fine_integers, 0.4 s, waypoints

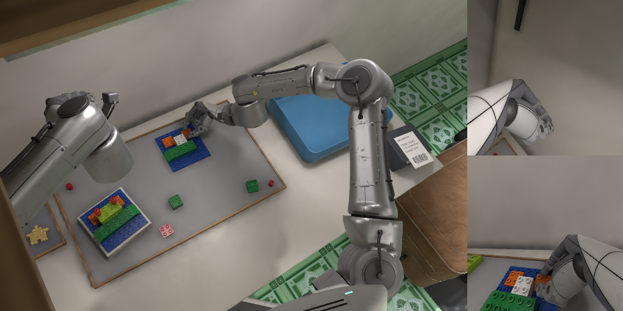R 698 -175 33, 3 67 -74, 99 -11 -7, 6, tips 16 34 133, 18 64 134, 7 49 68, -11 47 60. L 695 83 379, 63 -53 -57, -64 -77 0, 0, tips 17 -43 133, 19 -56 135, 7 -47 74, -11 -45 66. Camera 160 162 1065, 33 -35 -88, -56 -82 12
69789,-17505,3337,-19072,-16558,-6679,640,1583,3350,13320,1798,6369,13394,707,4851,6797,-1076,4657,6043,69522,8268,37897,23815,-8667,12469,0,1732,-4262,13319,1862,-5561,13544,664,-4713,7398,-1115,-4485,6560

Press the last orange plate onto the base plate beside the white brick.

69742,-17455,3210,-19060,-16550,-6661,1750,1234,1804,13473,1644,8268,13643,708,4651,7454,-1076,4408,6600,69753,8260,37769,23835,-8671,12444,0,1828,-4541,13229,1892,-5202,13428,662,-4710,7424,-1114,-4421,6619
